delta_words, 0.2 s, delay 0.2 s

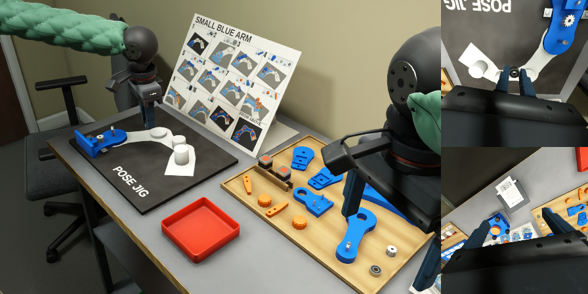R 195 364 326, 0 100 0, -42 0 91, 110. L -184 561 903, 1 100 1, -51 0 86, 21. Base. Camera 663, 0 58 81, 100 -1 0

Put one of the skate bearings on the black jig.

R left 1 up 1 away 1 tipaway 0 L left 95 down 1 away 39 ccw 1 close 20 B500500500
